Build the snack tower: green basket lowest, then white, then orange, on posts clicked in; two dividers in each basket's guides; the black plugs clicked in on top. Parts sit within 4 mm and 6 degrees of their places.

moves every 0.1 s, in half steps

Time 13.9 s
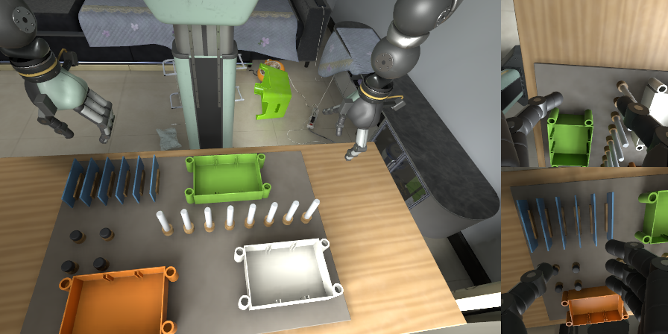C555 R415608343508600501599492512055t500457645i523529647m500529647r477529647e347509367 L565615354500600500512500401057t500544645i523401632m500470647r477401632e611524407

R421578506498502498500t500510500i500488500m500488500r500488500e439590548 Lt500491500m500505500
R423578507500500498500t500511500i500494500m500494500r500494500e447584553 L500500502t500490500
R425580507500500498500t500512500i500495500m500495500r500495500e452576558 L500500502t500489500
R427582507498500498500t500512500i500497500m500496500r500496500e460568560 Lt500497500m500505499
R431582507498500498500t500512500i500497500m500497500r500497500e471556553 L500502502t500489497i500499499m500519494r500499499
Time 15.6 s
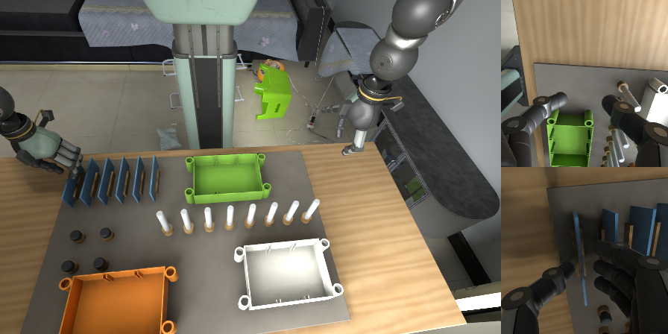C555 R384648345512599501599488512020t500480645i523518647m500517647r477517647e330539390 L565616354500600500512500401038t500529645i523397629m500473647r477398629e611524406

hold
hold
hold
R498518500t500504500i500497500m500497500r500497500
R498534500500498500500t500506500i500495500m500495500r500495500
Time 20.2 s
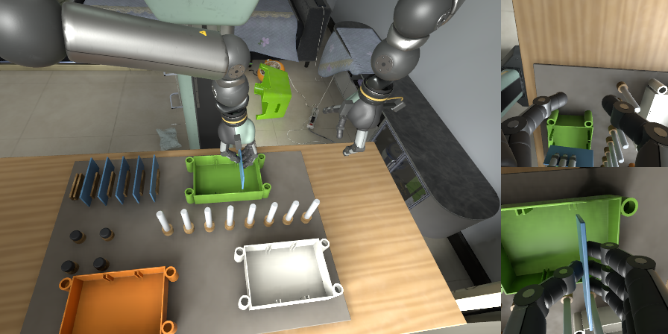C555 R501640357515599495598485513000t500492645i523508647m500508646r477508646e427543333 L566616354500600500512500401038t500529645i523397629m500473647r477397629e611524406

hold
Rt500516492i500490496
hold
R496498502
R494498501
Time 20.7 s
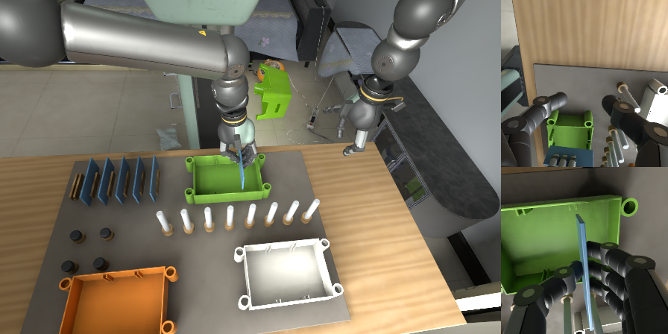C555 R501640357515599495598485513000t500492645i523508647m500508646r477508646e427543333 L566616354500600500512500401038t500529645i523397629m500473647r477397629e611524407

hold
hold
hold
R497506508
R495514512
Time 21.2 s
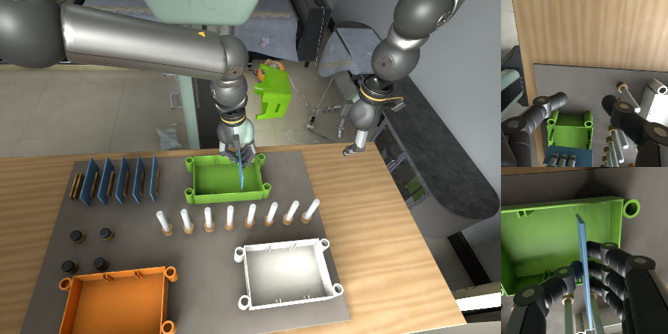C555 R501641357515599495598485513000t500492645i523508647m500508646r477508646e427544333 L566616354500600500512500401038t500529645i523397629m500473647r477397629e611524406

R495518510
R495518506
R498518504e508506503
R497518506
R498518502508498501500
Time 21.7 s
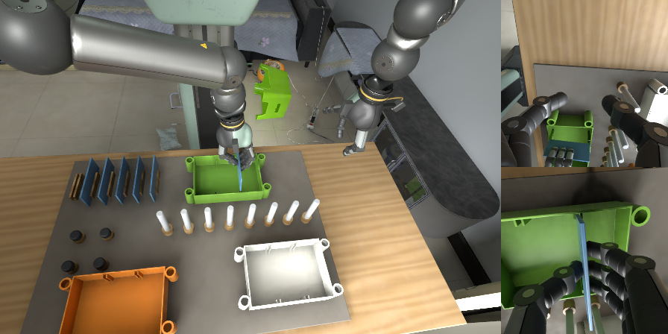C555 R500647359515599496598485513000t500492645i523508647m500508646r477508646e427547333 L566616354500600500512500401038t500529645i523397629m500473647r477397629e611524406

R498516496514500501500
R498508496510500501500
hold
hold
hold
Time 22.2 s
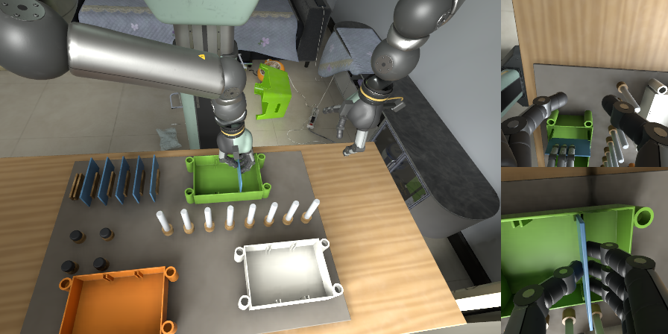C555 R500649358514599502598485512000t500492645i523508647m500508646r477508646e426549333 L566616354500600500512500401038t500529645i523397629m500473647r477397629e611524407

R498514502
R498530500
R498536502
R498530502
R498522502
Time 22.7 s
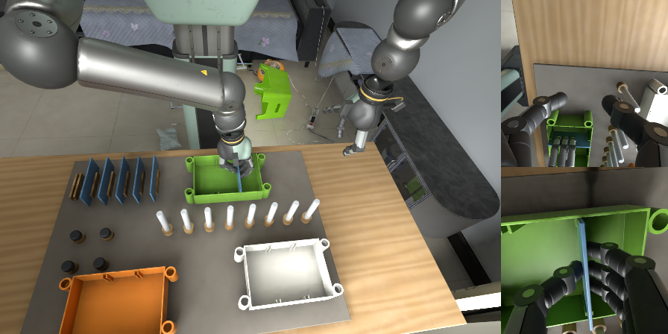C555 R500656358514599502598486512000t500492645i523508647m500508646r477508646e426553334 L566616354500600500512500401038t500529645i523397629m500473647r477397629e611524406

R498512502
R498504502
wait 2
R498498502t500508497i500495498m500495499r500495499
R498496502t500499500i500499500m500499500r500499500
Ri500501500m500501500r500501500
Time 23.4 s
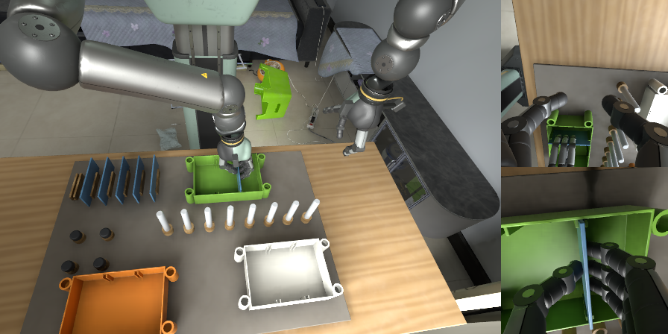C555 R500657358514599502598486512002t500490645i523509647m500509647r477509647e426554334 L566616354500600500512500401038t500529645i523397629m500473647r477397629e611524406

hold
Rt500500499i500501499m500501499r500501499
R498496502t500499499i500501499m500501499r500501499
R498490502t500495500i500505500m500505500r500505500
R498480500t500490500i500509500m500509500r500508500
R494458499t500491500i500508500m500508500
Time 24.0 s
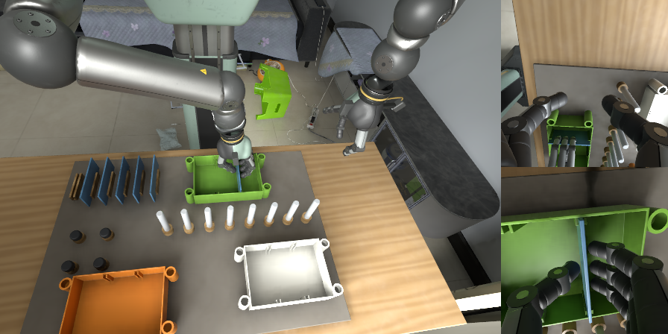C555 R500654358514599502598485512014t500484645i523515646m500515646r477515646e426553334 L566616354500600500512500401038t500529645i523397629m500473647r477397629e611524406

R484440500t500494500i500505500m500505500e485458490
R450446497t500498500
R418460494
R398474492
R394482490
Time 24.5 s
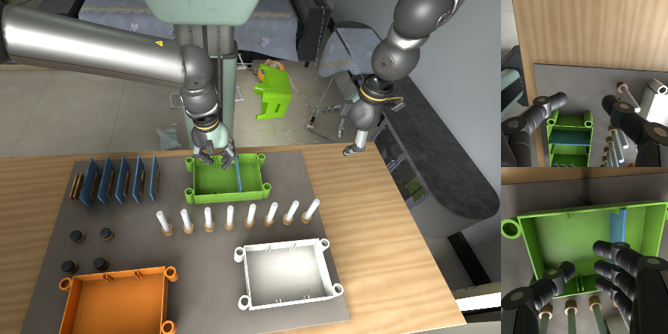C555 R482643356515599501598485512020t500480645i523518646m500518646r477518646e410544331 L565616354500600500512500401038t500529645i523397629m500473647r477397629e611524407

R392488492502500502500e399476508
R394492492
R394494492500500502500
R394496492
R394496492
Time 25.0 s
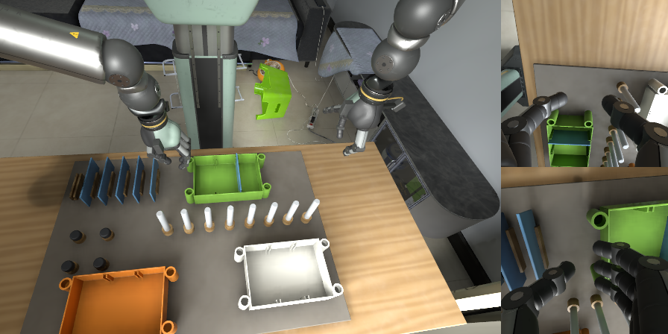C555 R453641353514599502598486512020t500480645i523518646m500518646r477518646e380540337 L566616354500600500512500401038t500529645i523397629m500473647r477397629e612524407

R394496490e392484552
R394498490e398484560
R394500492e401490571
R396500492e406494577
R394502492e413496584
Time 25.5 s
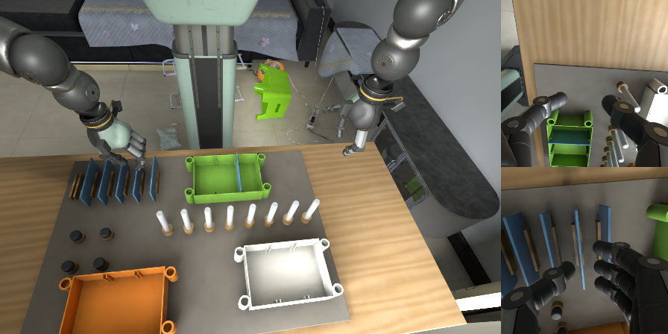C555 R425641349513599501598486512020t500480645i523518646m500518646r477518646e351537356 L565616354500600500512500401038t500529645i523397629m500473647r477397629e612524407

R396506490e424496583
R394508492
R400512490500502502500
R406520493
R430524495
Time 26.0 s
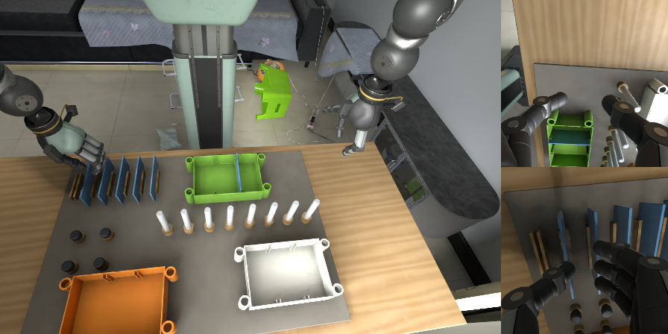C555 R398645346513599501599487511020t500480645i523518646m500518646r477518646e334538379 L565616354500600500512500401038t500529645i523397629m500473647r477397629e611524407

R462524496
R484514498
hold
hold
hold
hold
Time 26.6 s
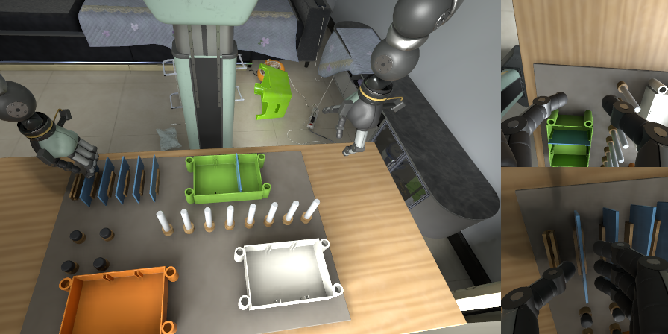C555 R394648346512599501599488511020t500480645i523518646m500518646r477518646e333539382 L565616354500600500512500401038t500529645i523397629m500473647r477397629e611524407

hold
R502500500
R504500500
hold
hold
hold
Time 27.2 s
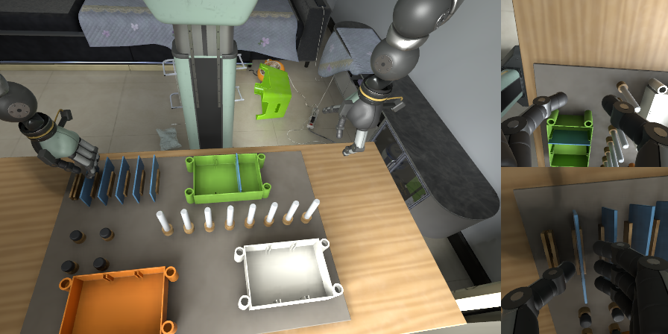C555 R395648346512599501599488511020t500480645i523518646m500518646r477518646e333539381 L565616354500600500512500401038t500529645i523397629m500473647r477397629e611524407

R500518504500498500500t500504500i500497500m500497500r500497500
R500536504500496500500t500505500i500495500m500496500r500496500
R500540502t500505500m500496500r500496500
R500536502t500505500i500495500m500496500r500495500
R498524502t500505500i500495500m500496500r500495500
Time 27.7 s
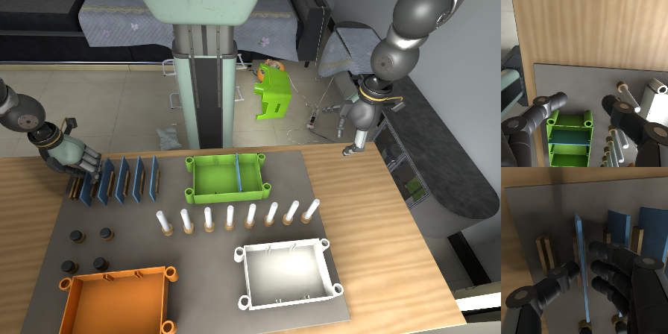C555 R395655346512599502598488513012t500485645i523514646m500515646r477514646e335541378 L565616354500600500512500401038t500529645i523397629m500473647r477397629e611524407

R500512502t500505500i500495500m500496500r500495500
Rt500505500i500495500m500496500r500495500
Rt500505500i500495500m500495500r500495500
Rt500501500i500499500r500495500
Rm500495500r500500499
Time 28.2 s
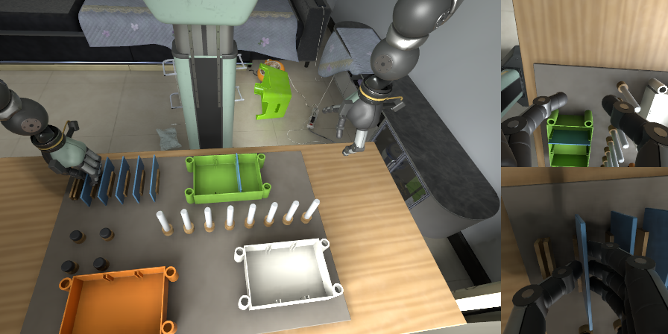C555 R395658346512599502598488513002t500489646i523509647m500509647r477508647e335542378 L565616354500600500512500401038t500529645i523397629m500473647r477397629e611524407

Rt500505498i500497499m500499499r500498499
R500498502t500512495i500494498m500497498r500495498
R500492502t500517492i500491497m500494497r500492497e495504508
R500482502t500518491i500490496m500492496r500491496e495506512
R500474504r500490496
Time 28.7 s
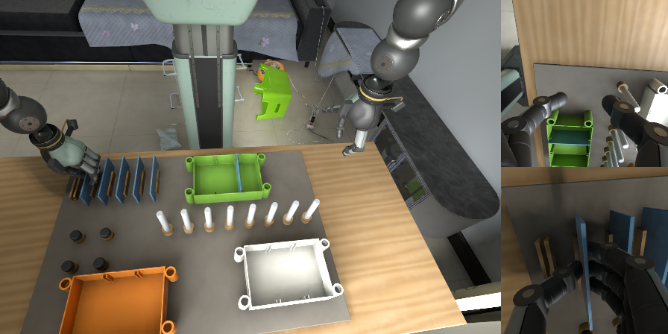C555 R395656346512599502598488513000t500491645i523508647m500508646r477508647e334543379 L565616354500600500512500401038t500529645i523397629m500473647r477397629e611524407

R502464502
R508442501m500492497
R516422504498500500500r500491496
R538414506
R559422510
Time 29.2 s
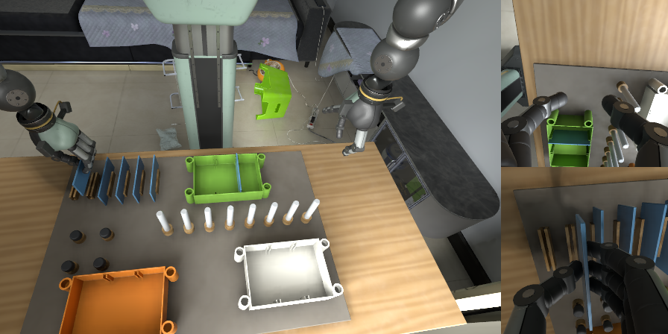C555 R397642346513599500598488513000t500491645i523508647m500508646r477507647e333539383 L565616354500600500512500401038t500529645i523397629m500473647r477397629e611524407

R577438510500500500500e528480442
R592456509498500498500e544474422 Le496496496
R598476509e557476411
R601486512498500500500
R603496514
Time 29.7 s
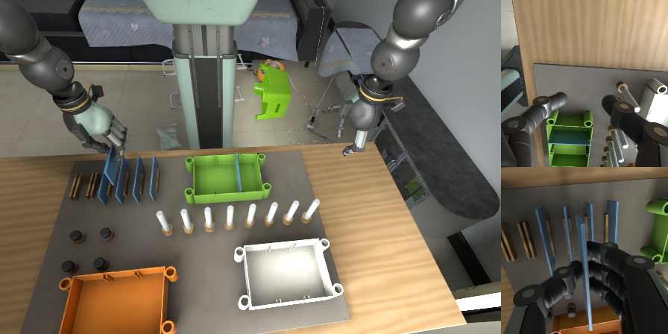C555 R420629348513599499598487513000t500491645i523508647m500508646r477507647e345533362 L565616354500600500512500401038t500529645i523397629m500473647r477397629e611523406

R603504514498500498500
R601508512e600506417
R603510512498500498500e610506422
R599512512496500500500e613512435
R599514514e614516443
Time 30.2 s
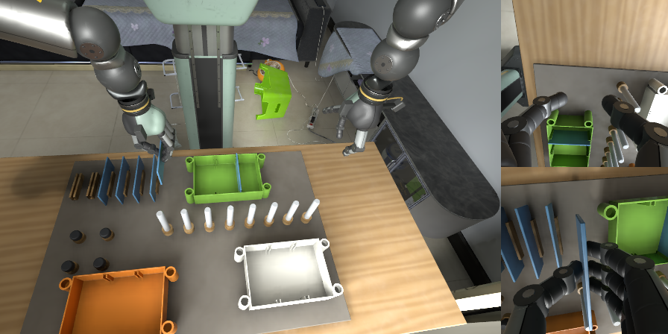C555 R452632352514599497598487513000t500491645i523508647m500508646r477507647e374535340 L565616354500600500512500401038t500529645i523397629m500473647r477397629e611524407

R599514514498500498500e609516456
R599516514498500498500e610516466
R595520511496500498500
R589522511
R565522508498500498500
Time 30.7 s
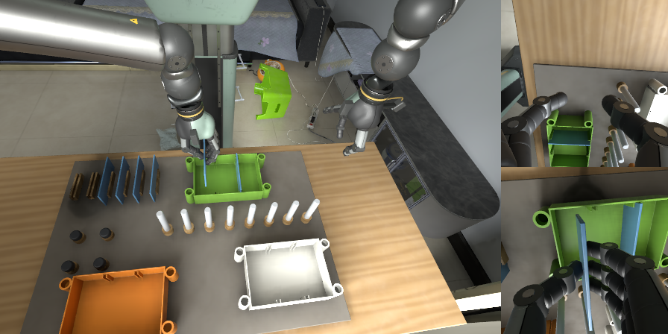C555 R479637355515599496598486513000t500491645i523508647m500508646r477507647e405541332 L566616354500600500512500401038t500529645i523397629m500473647r477397629e611523406

R540516506
R516508504i500489495
hold
R496500502
hold
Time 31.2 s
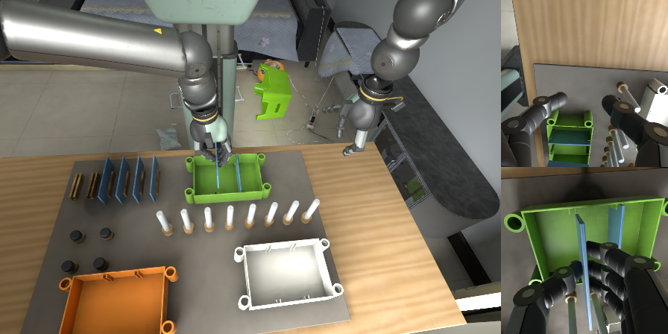C555 R484640356516599495598485513000t500491645i523507647m500508646r477507647e410543331 L565616354500600500512500401038t500529645i523397629m500473647r477397629e611523406

hold
hold
R496498502
hold
hold
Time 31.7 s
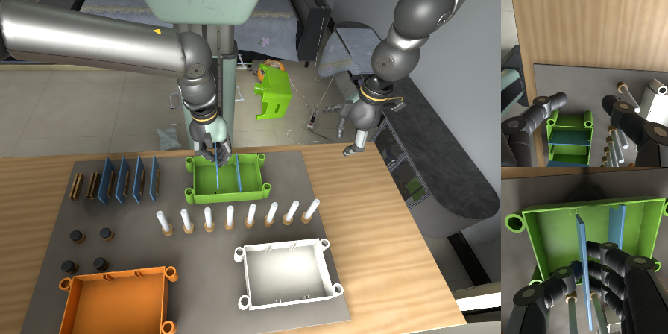C555 R484640356516599495598485514000t500491645i523507647m500508646r477507647e410543331 L566616354500600500512500401038t500529645i523397629m500473647r477397629e611523406

hold
R494508501498500500500
R492518501
R494522501498500500500
R498522502
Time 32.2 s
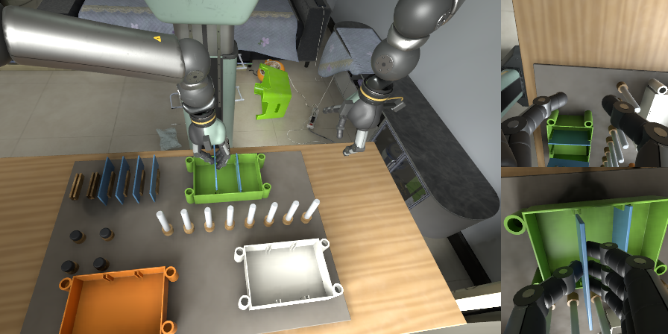C555 R483643356515599494598485514000t500491645i523507647m500508646r477507647e409546332 L566616354500600500512500401038t500529645i523397629m500473647r477397629e611523406

R499520506
R497520508
R498518502506500501500
R498516496514500501500e494506501
R498508496
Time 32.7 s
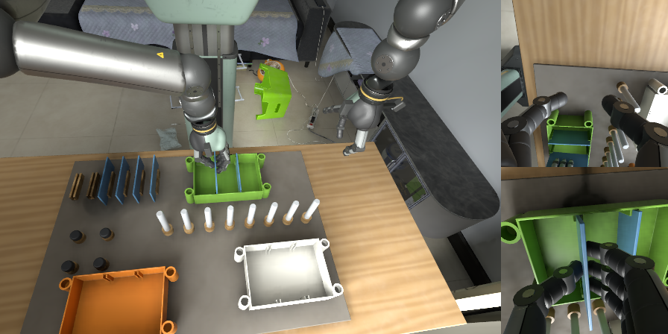C555 R483648356515599497598486513000t500491645i523507647m500508646r477507647e409549332 L566616354500600500512500401038t500529645i523397629m500473647r477397629e611523406

hold
hold
hold
R498516502
R498532502
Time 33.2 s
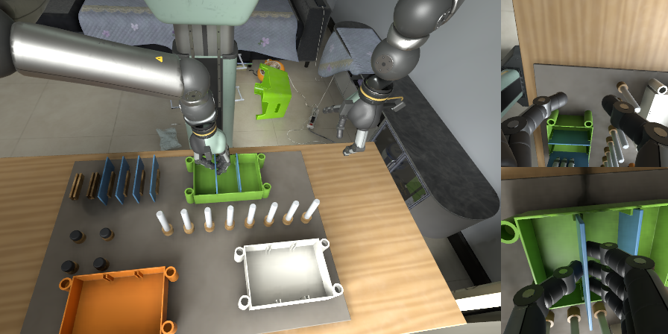C555 R483650356515599500598485513000t500491645i523507647m500508646r477507647e409550332 L566616354500600500512500401038t500529645i523397629m500473647r477397629e611523407

R498536502
R498530500
R498520502500500500500
R498512502
hold
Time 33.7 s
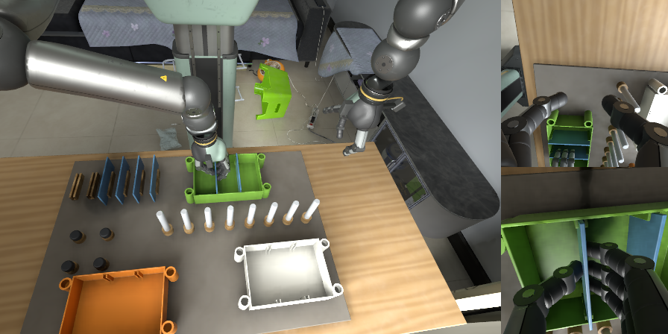C555 R484658356514599500598486513000t500491645i523507647m500508646r477507647e409555333 L566616354500600500512500401038t500529645i523397629m500473647r477397629e611523407

hold
R498500502t500512494i500492496m500494497r500493497 L477504484
R498498502t500504498i500497499m500498499r500498499 L455510464
Rt500499500i500501500m500501500r500501500 L433516445502498500500
R496496500 L422518436
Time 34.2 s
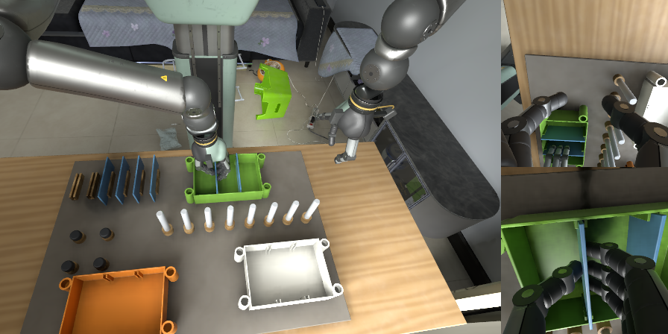C555 R484657356514599500598486513001t500490645i523508647m500508646r477508647e409555333 L558618347500600500512500401038t500529645i523397629m500473647r477397629e606521394

Ri500501500m500501500r500501500 L418522434502500500500
R498496502t500499500i500501500m500501500 L418524434
R500490504t500497500i500503500m500503500r500503500 L420524436500500500500
R500480504t500492499i500507499m500507499r500507499 L418526434500500500500
R496458502500498500500t500491500i500508500m500508500r500508500 L420532436e419516424
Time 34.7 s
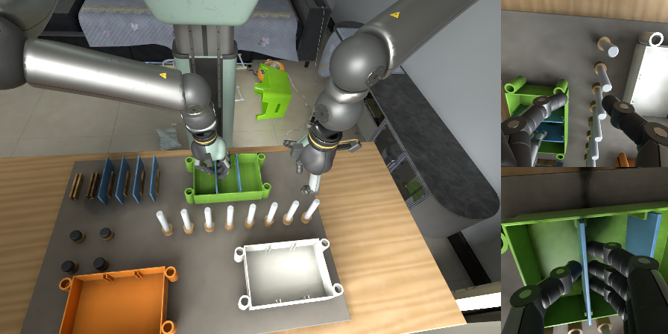C555 R483655356514599500598486513007t500487645i523512647m500512646r477512647e409554333 L536625329500600503512503401038t500529645i523397629m500473647r477397629e587523369

R490436499500496500500t500493500 L427536441500500500500e420520434
R467426491500490502500 L446536457
R439428484499482506500e446434497 L466532475500500502500
R424436481499480506500e429434503 L485518490
R416442480499480506500
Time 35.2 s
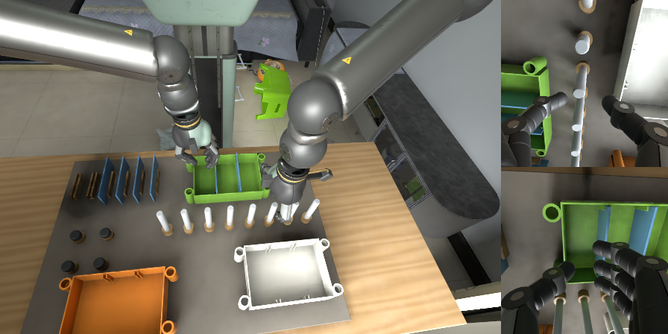C555 R472638352512599501596488524020t500480645i523518647m500518646r477518647e398539332 L523634318500600504512504401038t500529645i523397629m500473647r477397629e573529358

R414446478499480506500
R412450475499480506500
R410454475499478508500
R410456477499480508500
R410456477499480506500e428450541
